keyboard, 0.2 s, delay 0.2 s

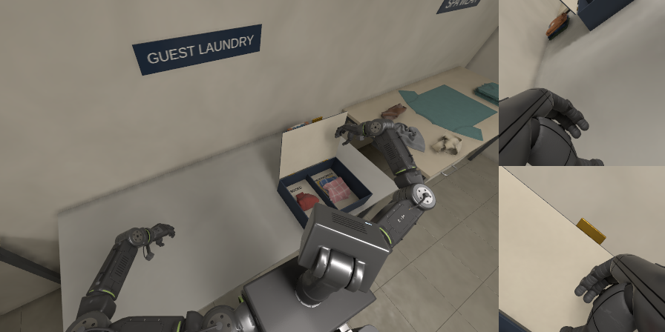R 466 723 777, -14 99 8, -45 -13 88, 37, tips 13 15 104, 18 64 106, 3 64 105, -10 65 102, -23 66 92. L -303 953 369, 0 100 1, -61 1 -79, 34, tips 13 -16 105, 18 -63 105, 3 -62 105, -11 -63 102, -23 -65 92. Base. Camera 1116, 4 77 64, 100 -5 0

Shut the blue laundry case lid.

R> a20 r18 w16 x1
